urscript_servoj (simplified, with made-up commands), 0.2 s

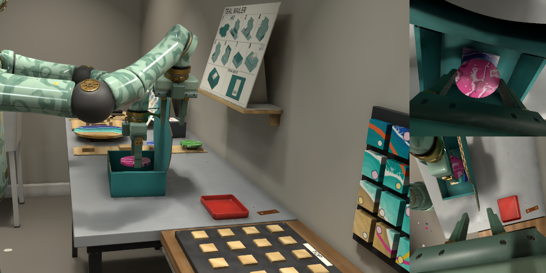R joints 92 27 -55 72 137 -140 10, 585 -178 237, 1 21 -98, 100 -5 0, 40. L joints 91 7 -87 75 117 -109 99, 521 -5 78, 0 0 -100, -7 -100 0, 91. Torso joints 303. Base. Camera 293 -1300 468, 32 92 -23, 95 -31 7
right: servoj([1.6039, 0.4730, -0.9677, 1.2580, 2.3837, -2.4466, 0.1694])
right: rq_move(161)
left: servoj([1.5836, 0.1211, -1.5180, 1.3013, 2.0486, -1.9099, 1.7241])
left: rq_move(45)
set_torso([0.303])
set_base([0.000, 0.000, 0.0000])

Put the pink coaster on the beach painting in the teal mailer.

right: servoj([1.6036, 0.4737, -0.9673, 1.2589, 2.3843, -2.4463, 0.1693])
left: servoj([1.5072, 0.1140, -1.5292, 1.2742, 1.9453, -1.8412, 1.6737])
left: rq_move(58)
set_base([0.000, 0.000, -0.0002])
